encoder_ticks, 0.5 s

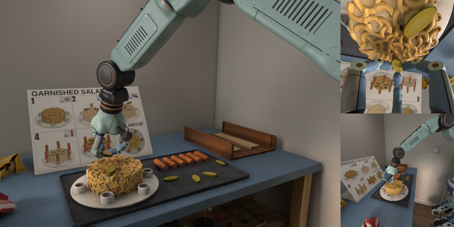R joints -22 39 83 -12 32 -45, 600 237 94, 32 7 -94, 23 96 15, 22, tips 0 -20 132, 17 11 132, -14 8 131. Torso joints 270. Base. Camera -111 423 352, 85 -49 -19, -50 -87 1
1795,2494,2993,1915,2407,1542,22,0,-20,132,17,11,132,-14,8,131,270,0,0,2048

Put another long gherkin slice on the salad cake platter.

1791,2506,2981,1921,2406,1539,19,0,-20,132,15,9,130,-14,9,131,270,0,0,2048
